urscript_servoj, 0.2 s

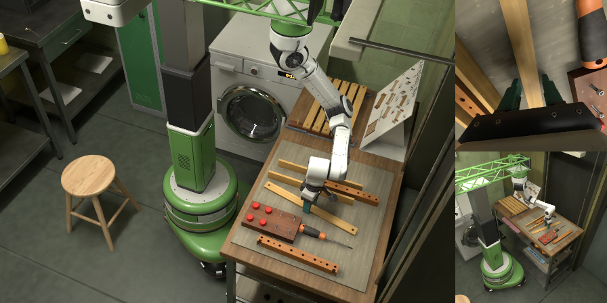R joints -38 40 110 112 -37 -95 111, 541 -222 886, 0 0 -100, -20 -98 0, 44. Torso joints 605. Base. Camera 673 -1287 2311, -28 62 -73, 91 40 -1
servoj([-0.6603, 0.6923, 1.9208, 1.9528, -0.6421, -1.6519, 1.9308])
rq_move(136)
set_torso([0.605])
set_base([0.000, 0.000, 0.0000])

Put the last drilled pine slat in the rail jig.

servoj([-0.6600, 0.6923, 1.9209, 1.9516, -0.6422, -1.6509, 1.9312])
rq_move(244)
